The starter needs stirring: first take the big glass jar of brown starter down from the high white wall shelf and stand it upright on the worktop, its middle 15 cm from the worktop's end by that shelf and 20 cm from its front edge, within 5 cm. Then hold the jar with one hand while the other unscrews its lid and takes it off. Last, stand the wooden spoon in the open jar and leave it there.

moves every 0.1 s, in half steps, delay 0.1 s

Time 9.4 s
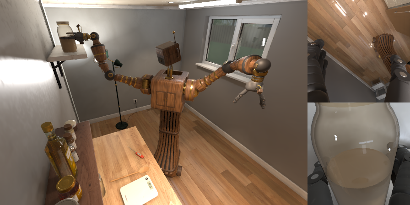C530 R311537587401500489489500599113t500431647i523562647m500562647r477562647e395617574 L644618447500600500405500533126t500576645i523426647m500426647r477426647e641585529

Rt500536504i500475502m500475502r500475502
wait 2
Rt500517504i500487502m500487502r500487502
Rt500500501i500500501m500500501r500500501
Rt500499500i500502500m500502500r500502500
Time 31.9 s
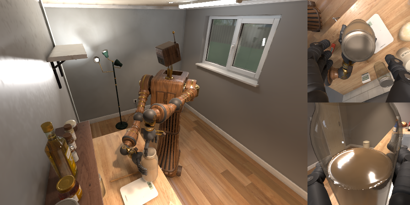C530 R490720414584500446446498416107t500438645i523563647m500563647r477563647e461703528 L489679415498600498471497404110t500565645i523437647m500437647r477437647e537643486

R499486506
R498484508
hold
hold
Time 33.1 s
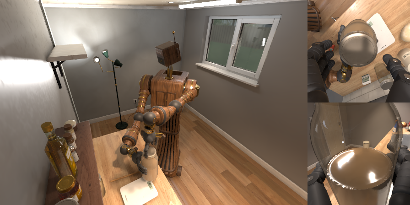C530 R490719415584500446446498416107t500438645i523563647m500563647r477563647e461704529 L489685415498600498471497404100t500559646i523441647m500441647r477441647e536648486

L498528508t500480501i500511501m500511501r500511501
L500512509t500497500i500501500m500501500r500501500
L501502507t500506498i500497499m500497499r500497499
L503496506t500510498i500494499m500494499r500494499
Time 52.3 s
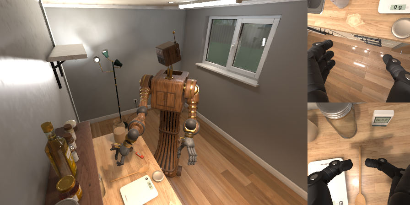C530 R432714416448582476458500591022t500480629i523603629m500519631r477603629e471678514 L547706414481581444444538574100t500560645i523442647m500442647r477442647e581719504

hold
R501502498 L500500500
R501504498 L501502498
hold
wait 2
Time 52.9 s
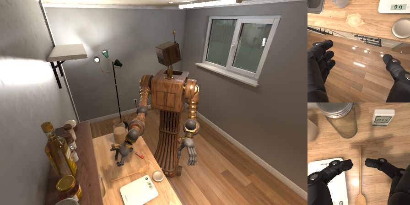C530 R433715415448582476458500591022t500480629i523603629m500519631r477603629e471677514 L547707414481581444444538574100t500560645i523442647m500442647r477442647e581719504

R500502500 L499500502
R500510500e501508498 L499510502e498512499
R500522500e501524498 L500524500e498526499
R500538500e500538500 L500538500e498538499
R500548500e500542500 L500546500e501544503
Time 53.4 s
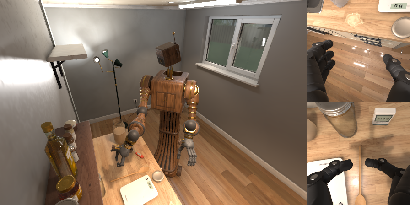C530 R433718415448582476458500591022t500480629i523603629m500519631r477603629e471680514 L547710414481581444444538574100t500560645i523442647m500442647r477442647e581722504

R500550500e500542500 L500550500e500544504
R500542500e500540500 L502542501e501542503
R501536503e500540500 L501538503e500540500
R501536503e500540500 L501538503e498540499
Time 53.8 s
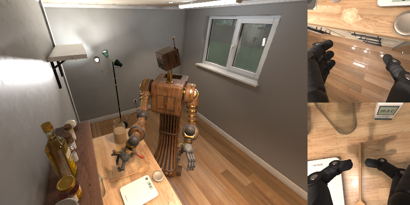C530 R433728415448582476458500591022t500480629i523603629m500519631r477603629e471689514 L547720414481581444444538574100t500560645i523442647m500442647r477442647e581731505

R502538501e500540500 L500540500e498540499
R500542500e500540500 L500542500e498540499
R500540500e500538500 L500538500e498540499
R500538500e500538500 L500536500e498540499
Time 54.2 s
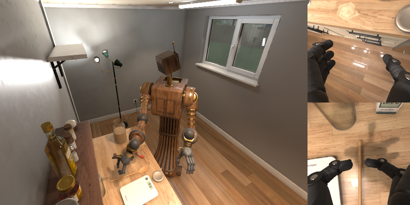C530 R433737415448582476458500591022t500480629i523603629m500519631r477603629e471698514 L547729414481581444444538574100t500560645i523442647m500442647r477442647e581740505

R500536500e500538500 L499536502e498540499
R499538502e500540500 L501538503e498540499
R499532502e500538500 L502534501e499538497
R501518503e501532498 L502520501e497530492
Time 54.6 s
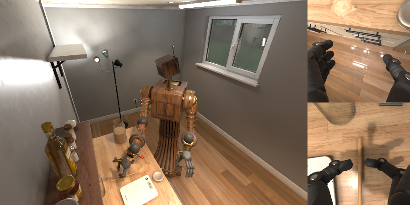C530 R433746415448582476458500591022t500480629i523603629m500519631r477603629e471707514 L547738414481581444444538574100t500560645i523442647m500442647r477442647e581749505

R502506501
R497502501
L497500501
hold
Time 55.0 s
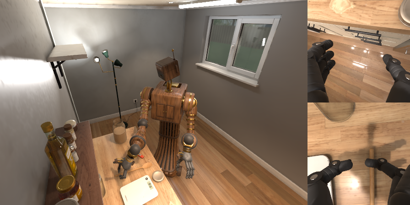C530 R433748415448582476458500591022t500480629i523603629m500519631r477603629e471711514 L547740414481581444444538574100t500560645i523442647m500442647r477442647e581753504

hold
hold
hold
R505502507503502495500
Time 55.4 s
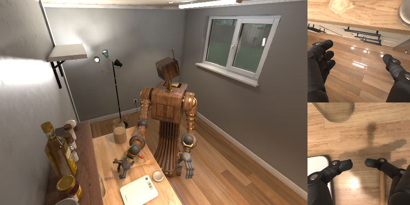C530 R432749415448582476458500591022t500480629i523603629m500519631r477603629e471711514 L547740414481581444444538574100t500560645i523442647m500442647r477442647e580753504

R508504515506502489500
R506506523506504485500
R506510528507504481500
R506510528508504480500
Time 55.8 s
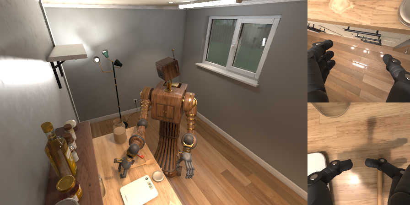C530 R434750418454586479460500592022t500480629i523603629m500519631r477603629e470713515 L547740414481581444444538574100t500560645i523442647m500442647r477442647e581753504

R509512527508504480500
R509510527510504480500
R506510528509504482500
R504516522507504483500
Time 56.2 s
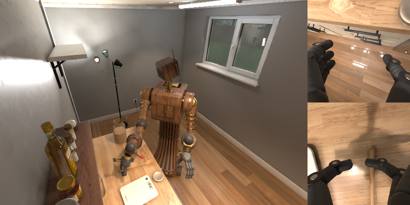C530 R436753424467593486463500593022t500480629i523603629m500519631r477603629e467715515 L547740414481581444444538574100t500560645i523442647m500442647r477442647e581753504

R504526518506504488500
R502526510504502493500
R502524505
R501520503
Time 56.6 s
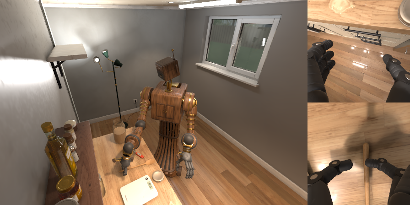C530 R437757428475596491465500594022t500480629i523603629m500519631r477603629e465717516 L547740414481581444444538574100t500560645i523442647m500442647r477442647e581753504

R501520503
R501520503 L500500500
R503518499m500505505
R504516497m500506506 L500502496
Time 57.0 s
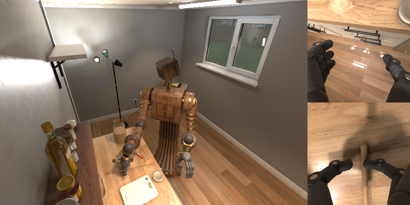C530 R436759429475596490465501594018t500480629i523603629m500515626r477603629e465718517 L547740414481581444444538574100t500560645i523442647m500442647r477442647e581753504

R504516497m500507507
Rm500507508
Rm500507508
Rm500508508
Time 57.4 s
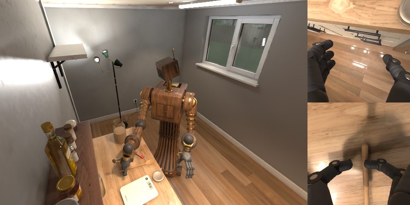C530 R437759428475596491465500594020t500479629i523603629m500517627r477603629e465717517 L547740414481581444444538574100t500560645i523442647m500442647r477442647e581753504

Rm500508509
Rm500508509
Rm500509509
Rm500509509
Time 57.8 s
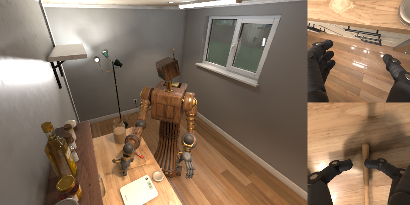C530 R437758428475596490465500594020t500479629i523603629m500518629r477603629e465717517 L548740414481581444444538574100t500560645i523442647m500442647r477442647e581753504

R501510503
R501494503m500510509
R504490509502502496500
R510492519
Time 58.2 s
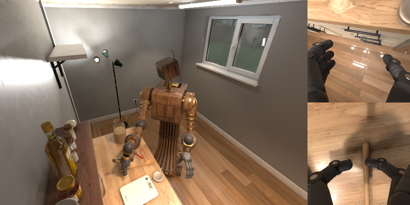C530 R437757428476597491465500594023t500479629i523603629m500520633r477603629e465717517 L547740414481581444444538574100t500560645i523442647m500442647r477442647e581753504

R514496525500502496500m500501499 L502498501
R513500523500504496500m500494494
R509508514m500493494
R504518505m500495496
